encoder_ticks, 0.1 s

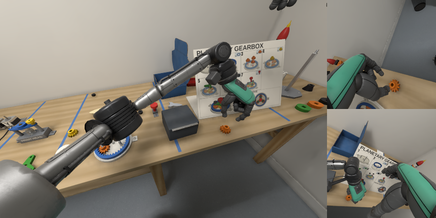R joints 136 42 -72 92 -90 100 -137, 521 -142 387, 0 1 -100, 99 16 0, 96, tips 15 -12 123, 21 106 124, 4 106 125, -13 107 122, -28 104 102. L joints 90 1 -57 65 89 -87 -48, 534 -129 88, 0 1 -100, 27 96 1, 16, tips 15 -25 125, 15 -69 126, 6 -44 74, -10 -40 66, -21 -39 60. Torso joints 142. Base. Camera 205 23 385, 72 23 -66, 25 -97 -7
3601,2520,1234,3090,1022,3191,486,96,15,-12,123,21,106,124,4,106,125,-13,107,122,-28,104,102,3066,2062,1396,2786,3057,1061,1503,16,15,-25,125,15,-69,126,6,-44,74,-10,-40,66,-21,-39,60,142,0,0,2048

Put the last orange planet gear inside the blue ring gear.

3601,2521,1235,3091,1022,3191,486,96,15,-12,123,21,106,124,4,106,125,-13,107,122,-28,104,102,3055,2059,1391,2767,3047,1075,1477,16,15,-25,125,15,-68,126,6,-43,74,-10,-40,65,-21,-39,60,142,0,0,2048
